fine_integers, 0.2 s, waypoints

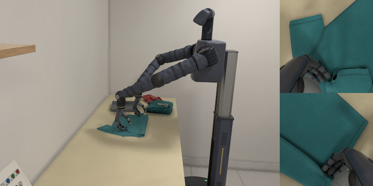R 474 -194 37, -63 3 -77, 77 -4 -64, 32, tips 15 23 124, 21 70 125, 4 71 125, -12 71 122, -27 73 109. L 568 103 40, -64 3 -77, -77 3 64, 32, tips 15 -23 124, 21 -70 125, 4 -71 125, -12 -71 122, -28 -73 109. Base. Camera 391 1872 726, 5 -97 -24, -100 -6 3
47382,-19425,3734,-18636,-17706,6363,3235,1496,2301,12426,2140,6996,12490,388,7076,12479,-1249,7089,12185,-2732,7251,10910,56812,10322,4044,17835,-18688,-6776,3223,1510,-2319,12445,2077,-7011,12518,391,-7073,12527,-1203,-7082,12204,-2766,-7329,10905,0,0,0

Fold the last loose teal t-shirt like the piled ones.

49008,-19475,4871,-18903,-17984,5978,3258,1485,2316,12426,2145,7007,12486,374,7121,12479,-1295,7139,12206,-2724,7260,10907,58440,10261,5279,18094,-18989,-6343,3243,1494,-2322,12475,2074,-7054,12579,390,-7065,12531,-1200,-7089,12201,-2758,-7338,10902,3,0,3
